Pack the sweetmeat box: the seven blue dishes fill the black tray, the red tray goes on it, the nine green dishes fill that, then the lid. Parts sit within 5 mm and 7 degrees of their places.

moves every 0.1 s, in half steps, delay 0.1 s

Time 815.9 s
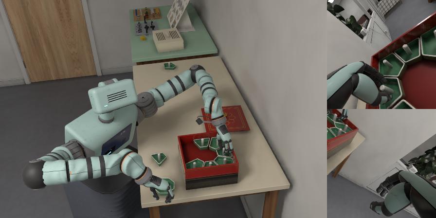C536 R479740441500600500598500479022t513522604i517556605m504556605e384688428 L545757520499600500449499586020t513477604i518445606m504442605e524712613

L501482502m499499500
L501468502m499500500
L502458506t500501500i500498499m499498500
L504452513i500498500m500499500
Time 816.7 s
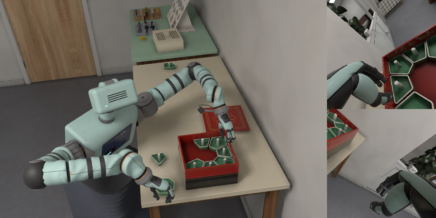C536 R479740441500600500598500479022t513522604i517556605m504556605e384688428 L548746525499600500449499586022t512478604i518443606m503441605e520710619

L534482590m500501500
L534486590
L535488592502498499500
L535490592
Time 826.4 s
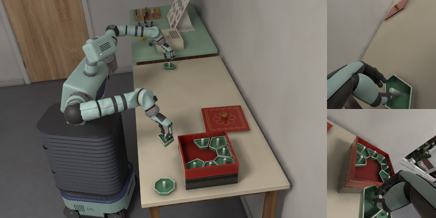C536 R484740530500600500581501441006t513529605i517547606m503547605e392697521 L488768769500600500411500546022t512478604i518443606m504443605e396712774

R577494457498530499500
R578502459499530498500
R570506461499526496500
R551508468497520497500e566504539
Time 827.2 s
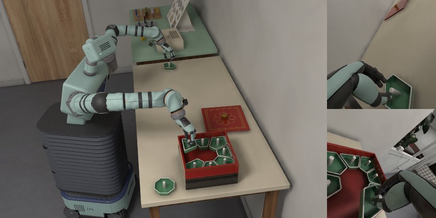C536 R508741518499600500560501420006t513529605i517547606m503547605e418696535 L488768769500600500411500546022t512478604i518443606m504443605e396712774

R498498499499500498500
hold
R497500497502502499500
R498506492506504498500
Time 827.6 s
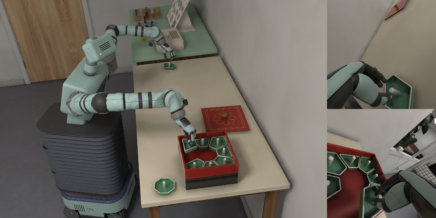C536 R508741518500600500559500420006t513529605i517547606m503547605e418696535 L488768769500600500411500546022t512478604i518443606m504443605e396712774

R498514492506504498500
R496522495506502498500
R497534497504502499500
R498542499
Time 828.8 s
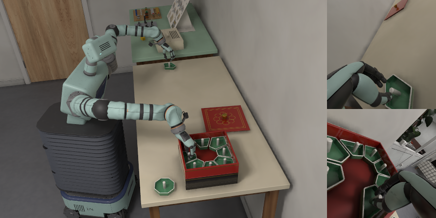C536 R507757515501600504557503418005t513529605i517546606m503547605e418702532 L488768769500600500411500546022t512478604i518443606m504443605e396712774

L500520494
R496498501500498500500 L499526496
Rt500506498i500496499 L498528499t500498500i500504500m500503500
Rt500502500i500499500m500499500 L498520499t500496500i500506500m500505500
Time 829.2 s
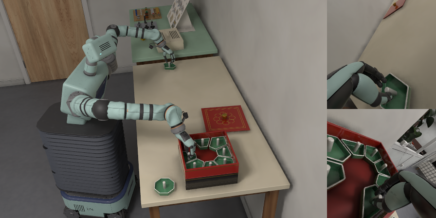C536 R507757515500600504558503419005t513529605i517547606m503547605e418702532 L488773769500600500411500546021t512478604i518443606m504443605e397712774

Rt500499500i500501500m500501500 L498510499t500496500i500506500m500505500
Rt500499500 L498502499t500496500i500506500m500505500
Rt500498500i500502500m500502500 Lt500496500i500506500m500505500
Rt500497500i500502500m500503500 Lt500496500i500507499m500505499
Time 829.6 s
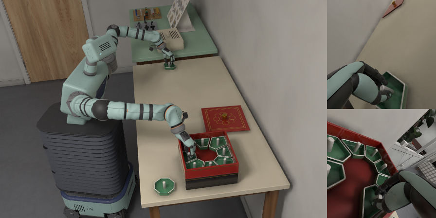C536 R507757515500600504558503419008t513527605i518548606m503548606e418702532 L488776769500600500411500546010t513473604i518450606m504450606e398712774

Rt500494500i500507500m500508500 Lt500496500i500507499m500506499
Rt500496500 Lt500499499i499502499m500501499
Rt500499500m500504500 Lt501494498i499504498m500501499
Lt501492497m500501499
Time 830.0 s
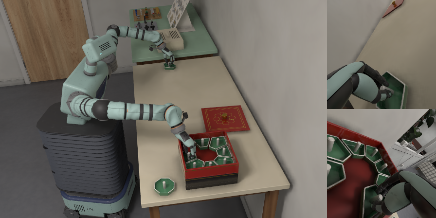C536 R507757516500600504558503419020t513523605i518554606m503555606e418702532 L488776769500600500411500546006t513473605i518454606m503453605e398712774

hold
Lt500494498
Lt500496499i500503499
R496494499 L499494498
R496480499 L499478498
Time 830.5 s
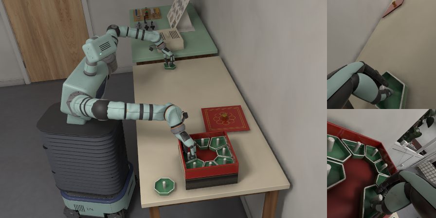C536 R507757516500600504558503419019t513523605i518555606m503555606e418702532 L488776769500600500411500546005t513471604i518454605m503452605e398712774

R496462501500498500500t500499500i500501500m500501500 L498460494502498499500
R495450510500494500500 L498452478e494500500
R492446521500490500500 L498452457500496500500
R486458544500482500500e484478503 L503456430500492500500t500494499m500502499
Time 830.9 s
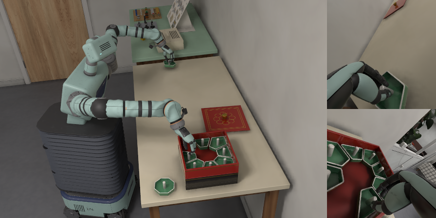C536 R506750517500600504560503420020t513523605i518556606m503556606e416700532 L488769766500600501411500546006t513472604i518454605m503452605e396712774

R481470564499472498500 L506462407500492500500i499504499
R479480577498466501500 L512466397500490500500m500503499
R476484582498464501500 L517466395498490501500t501494498
R477486586500462500500 L527468399498490501500
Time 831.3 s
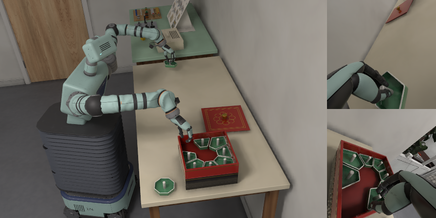C536 R503743530500600503574502433021t513523605i518556606m503556606e411695531 L490761748500600501408499539005t512471604i518454605m503452605e398709773

R475488586500462500500 L536470402498490499500
R475490586501462502500 L540470403499490498500
R475490586501462502500e497490505 L538470401499490498500
R476492588500462500500 L533470399499490498500
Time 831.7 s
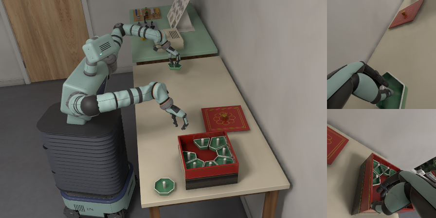C536 R499741546500600501589501453021t513523605i518556606m503556606e407694529 L497756729500600501406499533005t513471604i517454606m503452605e412709771

R476494588500462500500 L526470397499490498500
R475496586502462499500 L517472395498492501500e587500456
R475498584502464499500 L509472393498492501500
R477500578500466500500 L500472392499492498500
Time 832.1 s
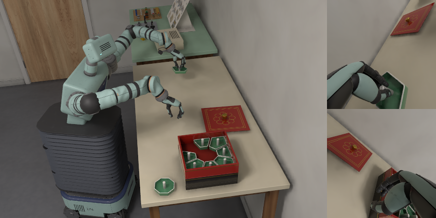C536 R493740568500600500599500484021t513523605i518556606m503556606e407692530 L505750704499600501403499526005t513471604i517454606m503452605e432711764

R479502573500468500500 L492474394499490498500
R483504557502474499500 L484474394500490500500
R488504539502482499500 L476474395500492500500
R491502519 L468476397499492498500
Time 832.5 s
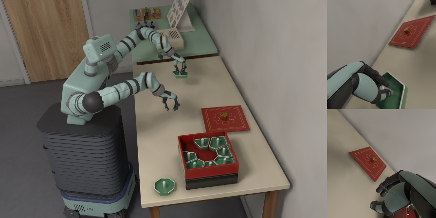C536 R489741583500600500600500507021t513523605i518556606m503556606e409692532 L504745680499600501402499519005t513471604i517454606m503452605e447708751

L464478398499490498500
L468478397498490501500
L474478397498490501500
L484482403499490498500
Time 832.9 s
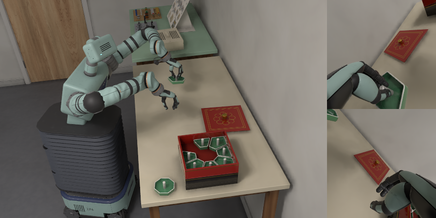C536 R488742586500600500599500511021t513523605i518556606m503556606e410692532 L498740657500600501401500512005t513471604i517454606m503452605e458702732

L493486410499490498500
L496490430
L499494454498496501500
L498494478t499494499
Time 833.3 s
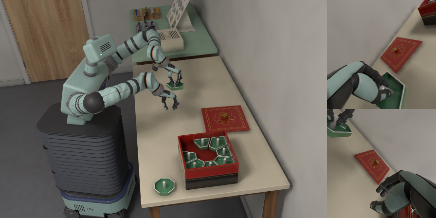C536 R488742585500600500599500511021t513523605i518556606m503556606e410692532 L496738639500600501400500505005t513471604i517454606m503452605e462696713

hold
L499496502499500498500
hold
hold
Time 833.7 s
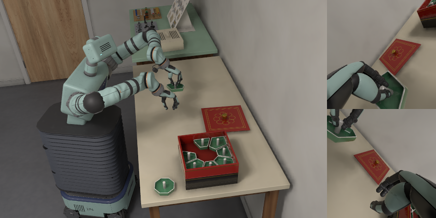C536 R488742585500600500599500511021t513523605i518556606m503556606e410692532 L497737634500600501400500503005t511471605i517455605m503452605e462696709

hold
L497498503t501493498
L497498505
hold
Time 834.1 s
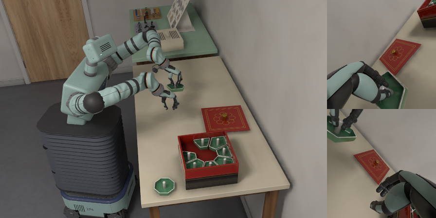C536 R488742585500600500599500511021t513523605i518556606m503556606e410692532 L497738634500600501400500503005t511471605i517455605m503452605e462696709

L499496502
hold
hold
B502499497
B509497486
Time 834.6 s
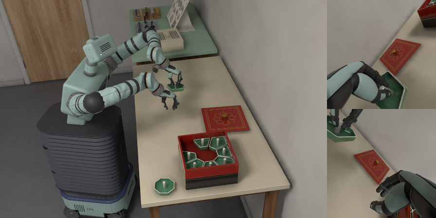C536 R488742585500600500599500511021t513523605i518556606m503556606e410692532 L497738634500600501400500503005t511471605i517455605m503452605e462696710

R500498500 B520493472
B530488458
B537485446
B543482437
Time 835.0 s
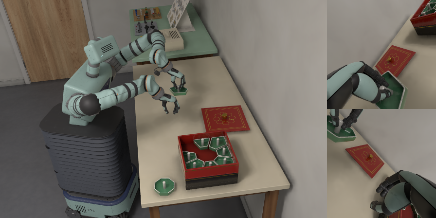C536 R490741571500600500600500503021t513523605i518556606m503556606e408692524 L502737619500600500401500511005t511471605i517455605m503452605e474697696

B547480431
B548479430
B547480431
B544481435
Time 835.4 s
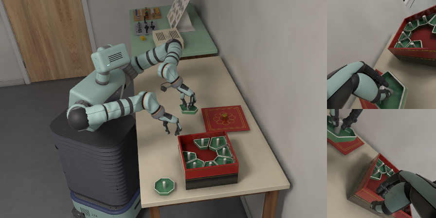C536 R489742531500600500598500482021t513523605i518556606m503556606e398692502 L511738576500600500405500531005t511471605i517455605m503452605e498696658

B539484444
B531488455
B522491468
B512495482
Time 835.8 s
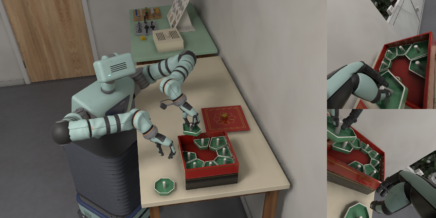C536 R481742498500600501594500465021t513523605i518556606m503556606e387692486 L511738538500600501412500547005t511471605i517455605m503452605e513696622

hold
Lt502493498i500503499
hold
hold
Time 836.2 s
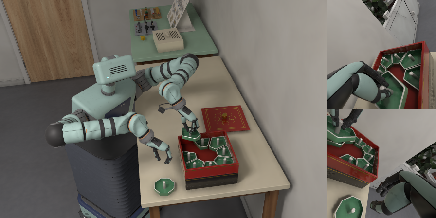C536 R479742493500600500593500462021t513523605i518556606m503556606e385692483 L509737532501600500414500550005t512471605i517455605m503452605e515696615

hold
hold
hold
hold
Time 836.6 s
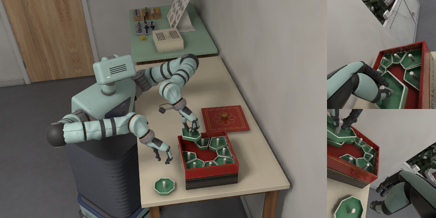C536 R479742493500600500593500462021t513523605i518556606m503556606e385692483 L510738532500600501414500550005t512471605i518454606m503452605e515696615

L497502503499498498500
L496510501499496498500
L494518500499494498500
L492526500497492497500
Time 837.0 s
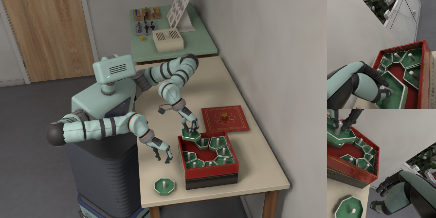C536 R479742493500600500593500463021t513523605i518556606m503556606e385692483 L509739532501600500413501549005t512471605i518454606m503452605e515696614

L494534502
L497538503499498498500
L497540503500498500500
L499540502
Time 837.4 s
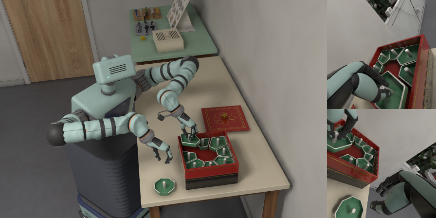C536 R479742493500600500593500463021t513523605i518556606m503556606e385692483 L508747532503600499411503545005t512471605i518454606m503452605e515699613

L497536505
L497528505
L497520505
L497512505
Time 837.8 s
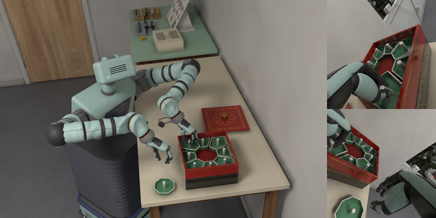C536 R479742493500600500593500463021t513523605i518556606m503556606e385692483 L508755532503600499411503545005t512471605i518454606m503452605e516702612

L497504505
hold
hold
hold
R501512502 Lt500497499i500502499m500502499
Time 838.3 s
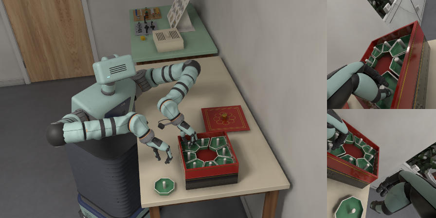C536 R479742493500600500593500463021t513523605i518556606m503556606e385692483 L508757533503600499411503545005t513470604i518454606m503452605e517703611

R500530500 L499496502t501500500i500500501m500501500
R498552501 Lt500501500i500499500m500499500
R496570499 Lt500502500i500499500m500498500
R496582499500502500500 Lt500502500i500496500m500497500
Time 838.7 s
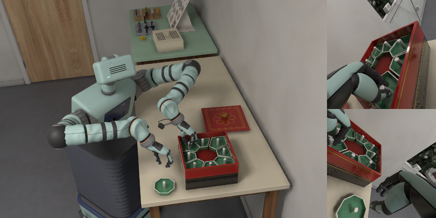C536 R479749493500600500593500462021t513523605i518556606m503556606e386694482 L508757533503600499411503545007t513472605i518452607m503451606e517703611

R496586501 Lt500503500i500496499m500497500
R496578501 Lt500505500i500489498m500495500
R496564501t500504500i500494500m500496500e521526492 Lt500503500
R497548503t500506500i500492500m500494500 Li500494499
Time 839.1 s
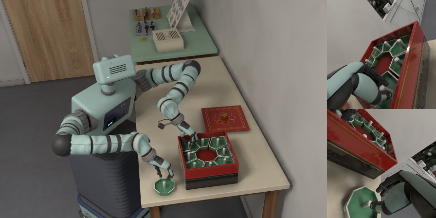C536 R479768492500600500592500462021t513523605i518556606m503556606e389702479 L508757533503600499411503545013t512475605i518450606m503447606e517703611

R499532502t500506500i500492500m500494500 Lm501499500
R499514502t500506500i500492499m500494500
Rt500500499i500492499m500494500
Ri500495499m500494499
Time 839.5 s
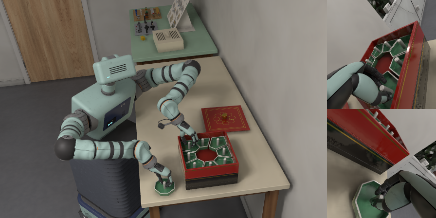C536 R478776492500600500592500462008t513528605i518548606m503550606e391705478 L508757533503600499411503545019t512476605i518444605m503445606e517703612

Rt500505499m500499499
Rt501511497i500497498m500500498
Rm500500499
hold
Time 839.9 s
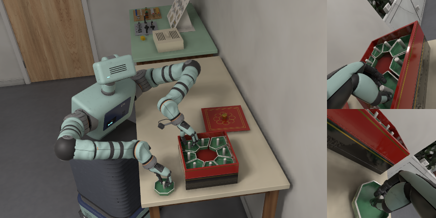C536 R478776492500600500592500462005t513528605i518544606m503548605e391705478 L508757533503600499411503545019t512477605i518444605m504445606e517703612

Ri499496499m501496499
Rt500506499
hold
hold
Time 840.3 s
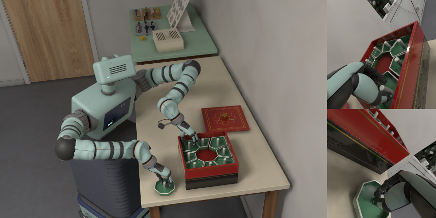C536 R478776492500600500592500462004t513530604i518544606m504549606e391705478 L508757533503600499411503545019t512477605i518444605m504445606e517703612

hold
Rt501508498i500497499m500496498
L500496500
hold
hold
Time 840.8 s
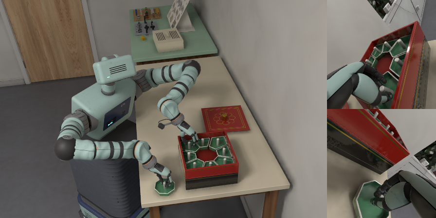C536 R478776492500600500592500462004t513530605i518544606m504549606e391705478 L508757532503600499411503545019t512477605i518444605m504445606e517703611

hold
R499478502501500502500 L499480502
R499456502 L499462504t500503500i500498501m500497500
R504430507 L503450510500502500500t500508500i500492501m500492500
R511410509 L510446520500506500500t500511500i500490500m500489500
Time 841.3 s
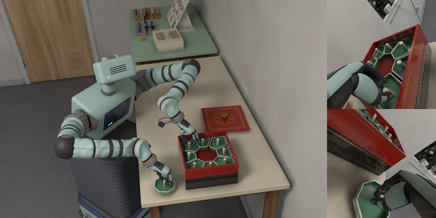C536 R478772492499600500592501462004t513530605i518544606m503549606e390703478 L508754532503600499411503545020t512477605i518444605m504444606e516701612

R520398513498498501500 L527458542500512500500
R526398517498496501500 L541476563500518500500
R528408519e521464523 L554486578500522500500
R530422518500496500500 L560490585501526502500i500499500
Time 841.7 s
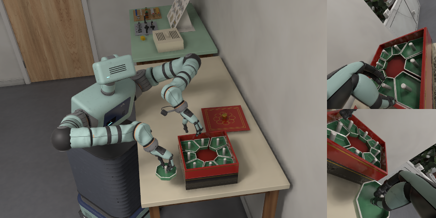C536 R482754494499600500593500463004t513530605i518544606m503549606e390695482 L512746539503600499414503551039t512487605i518435605m504434606e519700624

R543446525500494500500 L561496588501526502500
R558470533500492500500 L561504587502526499500
R575486543500492500500 L559518583502526499500
R587494548499490498500 L557526581502524501500
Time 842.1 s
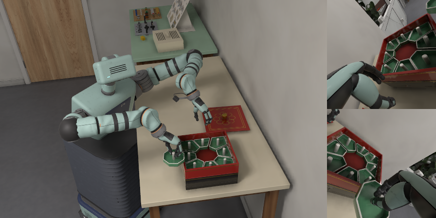C536 R492739500499600500594501467004t513530605i518544606m503549606e399690487 L527745560502600499427503569042t512488605i518433605m504433606e523707650

R592498552499488498500 L556532584502524501500
R592500552499488498500e594518545 L556532584501526502500
R585506548499490496500e584522546 L555532582500526500500
R572506541499490496500e577528544 L553534581502524499500
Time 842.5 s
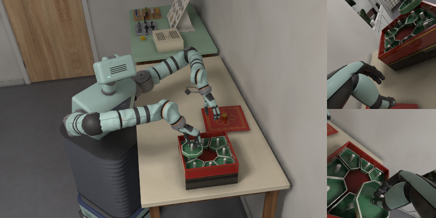C536 R513739511498600500597502475004t513530605i518544606m503549606e419692496 L540752578501600499442501581042t512488605i518433605m504433606e517713672

R555510530499492498500 L552536579502524499500
R537510519 L553536576502524499500
R517506510501498496500 L550536571502522499500
L541532563502520499500
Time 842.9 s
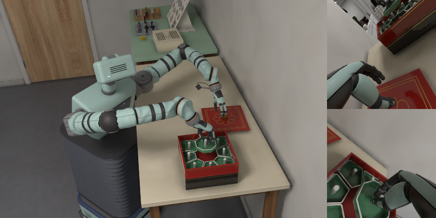C536 R525741518498600500598502481004t513530605i518544606m503549606e431697504 L550760594500600499456501590042t512488605i518433605m504433606e510713683

R496496499499500498500 L530526547502516499500
L520518532502512499500
L509510518
hold
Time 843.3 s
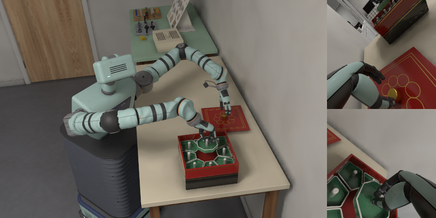C536 R527742519499600500598501481004t513530605i518544606m503549606e431697504 L560768607500600500469500595042t512488605i518433605m504433606e508714686

hold
hold
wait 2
R495496497 L495494497
R493496498
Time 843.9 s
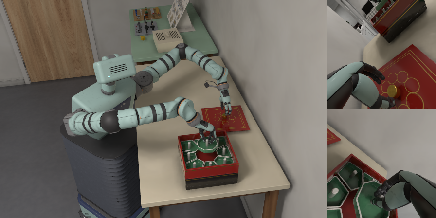C536 R527742519500600500598500481004t513530605i518544606m503549606e431697504 L560768608500600500470500595042t512488605i518433605m504433606e508714686

hold
hold
hold
R496502501500498500500
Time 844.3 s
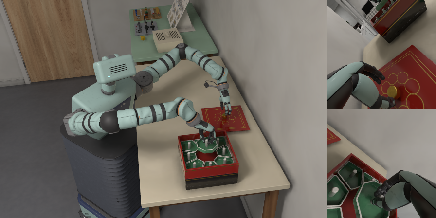C536 R526742518500600500598500481004t513530605i518544606m503549606e431697504 L560768607500600500470500595042t512488605i518433605m504433606e508714686

R495510504500496500500
R495520504
R496530501 L498496499
R496538499
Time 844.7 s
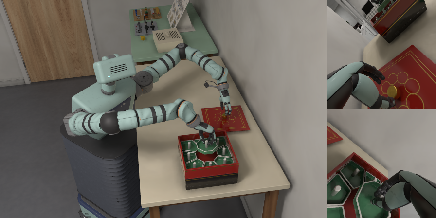C536 R526745519499600500599501483004t513530605i518544606m503549606e431698503 L560768607500600500470500595042t512488605i518433605m504433606e508714686

R496540499
R496536499
R496528499
R496518501499498498500
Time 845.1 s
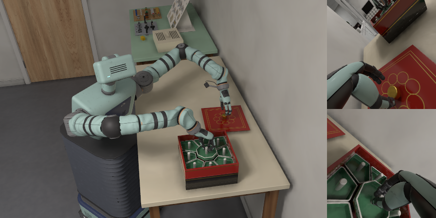C536 R526754519499600500598501483004t513530605i518544606m503549606e432702501 L560768607500600500470500595042t512488605i518433605m504433606e508714686

R496512501
R498506499
hold
hold
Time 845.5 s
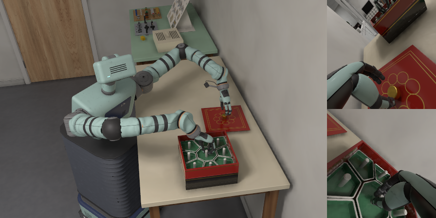C536 R526758519500600500599500484004t513530605i518544606m503549606e432704501 L560768607500600500470500595042t512488605i518433605m504433606e508714686

Rt501505498i499498499 L496510499
R496496499t500502500i500499500m500499500 L496522499
Rt500499500i500501500m500501500 L498528501
Rt500499500i500501500m500501500 L496528499t500497500i500503500m500504500
